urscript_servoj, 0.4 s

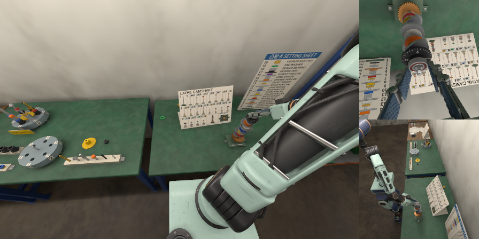R joints 51 20 -9 118 56 49 -118, 403 -309 318, 57 17 -80, -30 95 -1, 40. Torso joints 434. Base. Camera -4 130 805, 62 -4 -78, -6 -100 0
servoj([0.8965, 0.3464, -0.1585, 2.0573, 0.9831, 0.8496, -2.0643])
rq_move(182)
set_torso([0.434])
set_base([0.000, 0.000, 0.0000])

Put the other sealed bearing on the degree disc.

servoj([0.8989, 0.3484, -0.1567, 2.0604, 0.9889, 0.8488, -2.0711])
rq_move(141)
set_base([0.000, 0.000, 0.0001])
